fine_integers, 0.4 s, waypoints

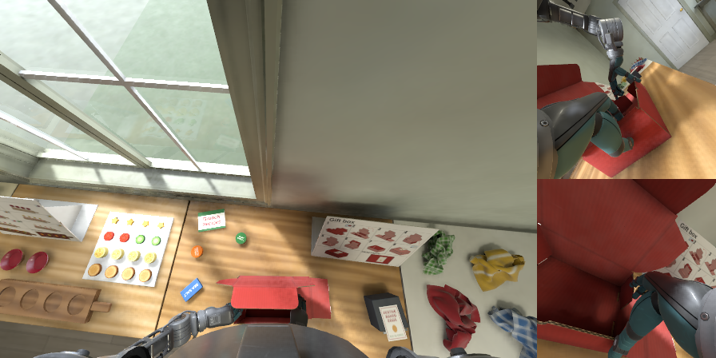R -28 -97 72, 3 1 -100, 97 -24 3, 96, tips 13 -9 124, 23 121 117, 2 103 126, -12 97 121. L -14 139 57, 22 -38 -90, -4 92 -40, 7, tips 14 -36 123, 15 -70 125, 7 -47 61, -10 -43 56. Base. Head 0 69. Camera 216 1 964, 36 0 -93, 0 -100 0
-2783,-9714,7224,24675,19322,503,9600,1287,-854,12392,2270,12122,11671,248,10329,12551,-1235,9725,12130,-1356,13922,5687,-1212,28669,-5873,679,1367,-3645,12306,1521,-6956,12475,654,-4692,6108,-990,-4289,5560,0,0,0,3,11988

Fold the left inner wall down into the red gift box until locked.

-2752,-10215,5958,25109,19578,-421,9066,1464,-553,12502,2104,9724,12576,377,10430,12495,-1225,9723,12110,-1382,13689,4351,-1058,28869,-5008,1337,1360,-3061,12302,1520,-7374,12475,643,-4623,6238,-988,-4293,5553,6,-4,-4,4,11976
